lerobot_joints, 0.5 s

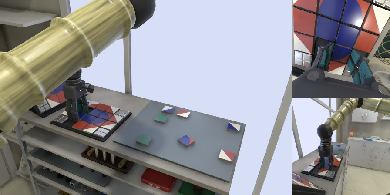R joints 114 31 42 99 -72 -54 -19, 762 -172 30, 0 0 -100, -95 30 0, 54. Torso joints 675. Camera -93 -598 630, 86 13 -50, 15 -99 1
{"j1.pos": 114.0, "j2.pos": 31.1, "j3.pos": 42.1, "j4.pos": 99.5, "j5.pos": -71.7, "j6.pos": -54.1, "j7.pos": -19.0, "grip.pos": 48, "t1.pos": 674.9}

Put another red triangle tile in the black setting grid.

{"j1.pos": 114.7, "j2.pos": 32.2, "j3.pos": 42.9, "j4.pos": 100.1, "j5.pos": -71.8, "j6.pos": -55.4, "j7.pos": -19.3, "grip.pos": 51, "t1.pos": 676.5}
